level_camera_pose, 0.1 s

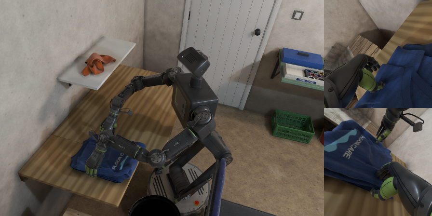R -237 1255 1169, -4 100 -6, -44 -7 -89, 42, tips 15 18 124, 21 75 125, 4 75 125, -13 76 122, -27 78 109. L -286 1256 910, 5 100 5, 59 -7 80, 41, tips 15 -19 124, 21 -75 125, 4 -75 125, -13 -76 122, -28 -78 109. Base. Camera 1327, 5 65 76, 100 -7 0
R441814542496600494456493411042t500500500i500500500m500500500r500500500l500500500 L428814477505600505559493580041t500500500i500500500m500500500r500500500l500500500 B500500500

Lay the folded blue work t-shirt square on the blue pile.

R441814542496600494456493411041t500502500i500498500m500498500r500498500l500498500 L429814478505600505559493580040t500497500i500502500m500502500r500502500l500502500
